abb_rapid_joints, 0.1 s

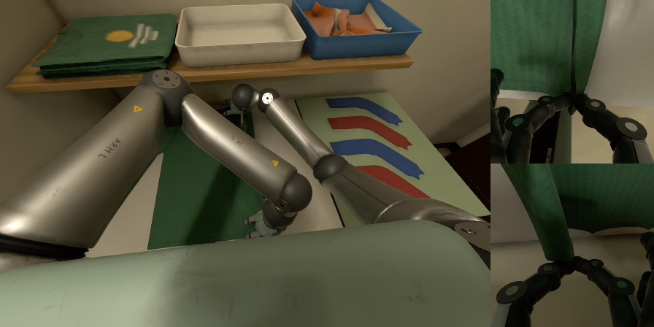R joints 43 11 -38 84 -37 -76 -16, 732 -55 886, 67 -1 -75, 0 100 -1, 0, tips 0 -11 145, 23 77 145, 0 5 147, -23 85 142. L joints 90 -17 -110 117 -73 -9 -48, 223 -95 805, 0 1 -100, 0 -100 -1, 0, tips 0 10 145, 23 -78 145, 0 -8 145, -23 -78 145. Torso joints 702. Base. Head -6 59. Camera 123 -9 1413, 51 -6 -86, -11 -99 0
T_ROB_R: MoveAbsJ [43.0,10.6,-37.8,83.8,-37.3,-75.6,-15.6], vmax, fine, tool0;
T_ROB_R: g_MoveTo 0.0;
T_ROB_R: Set_thumb [0.0,-11.4,144.9];
T_ROB_R: Set_index [23.0,77.5,145.0];
T_ROB_R: Set_middle [0.0,5.4,146.8];
T_ROB_R: Set_ring [-23.0,85.1,142.5];
T_ROB_L: MoveAbsJ [89.9,-17.1,-109.8,116.6,-72.7,-9.0,-47.7], vmax, fine, tool0;
T_ROB_L: g_MoveTo 0.2;
T_ROB_L: Set_thumb [0.0,10.1,144.8];
T_ROB_L: Set_index [23.0,-78.0,145.3];
T_ROB_L: Set_middle [0.0,-7.7,145.4];
T_ROB_L: Set_ring [-23.0,-77.7,145.3];
Set_torso [701.9];
Set_base [0.0,0.0,0.0];
Set_head [-6.3,58.8];

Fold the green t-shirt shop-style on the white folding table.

T_ROB_R: MoveAbsJ [44.2,9.7,-40.6,82.9,-35.2,-75.0,-15.0], vmax, fine, tool0;
T_ROB_R: Set_thumb [0.0,21.8,123.3];
T_ROB_R: Set_middle [0.0,-40.0,108.1];
T_ROB_R: Set_ring [-23.0,88.3,140.0];
T_ROB_L: MoveAbsJ [90.1,-16.9,-109.5,117.0,-72.9,-8.8,-47.4], vmax, fine, tool0;
T_ROB_L: g_MoveTo 0.0;
T_ROB_L: Set_thumb [0.0,-22.2,123.9];
T_ROB_L: Set_index [23.0,-77.9,145.4];
T_ROB_L: Set_middle [0.0,34.0,112.0];
T_ROB_L: Set_ring [-23.0,-77.6,145.4];
